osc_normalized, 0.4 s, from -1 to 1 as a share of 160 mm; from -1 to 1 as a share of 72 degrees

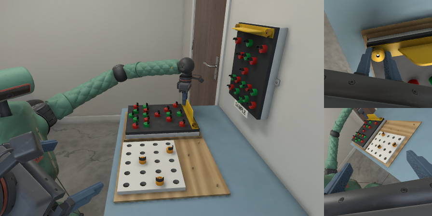R 493 -568 311, 43 81 -40, 73 -57 -37, 110. L 866 255 75, 1 -1 -100, -41 -91 0, 25. Base. Camera 617 -887 561, 9 91 -41, 99 -10 1

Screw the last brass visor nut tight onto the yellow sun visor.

[0.002, 0.001, 0.000, 0.000, 0.000, 0.000, -1.00, -0.005, 0.001, -0.006, 0.000, 0.005, 0.547, 0.31, 0.000, 0.000, 0.000]
